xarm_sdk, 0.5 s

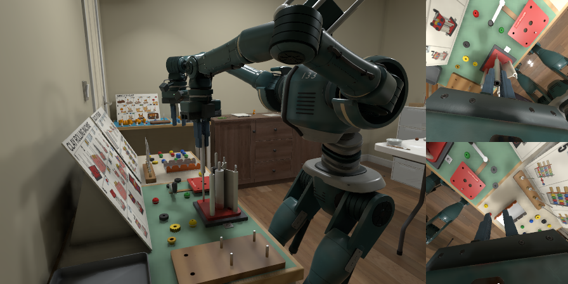R 455 -250 226, 0 0 -100, 87 -50 0, 26. L 439 16 203, -1 0 -100, -94 -35 1, 13. Base. Camera 633 746 372, -29 -93 -22, -95 30 -1
right.set_servo_cartesian([455.2, -250.3, 225.9, -179.8, 0.0, 60.2])
right.set_gripper_position(198)
left.set_servo_cartesian([438.5, 16.3, 202.8, 179.4, 0.1, -69.7])
left.set_gripper_position(100)
base.move(0.0, 0.0, 0.0)

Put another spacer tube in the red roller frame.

right.set_servo_cartesian([455.3, -250.3, 225.8, -179.8, 0.0, 60.2])
left.set_servo_cartesian([438.4, 16.4, 117.9, 179.6, -0.1, -69.8])
left.set_gripper_position(0)
base.move(-0.1, 0.0, 0.0)
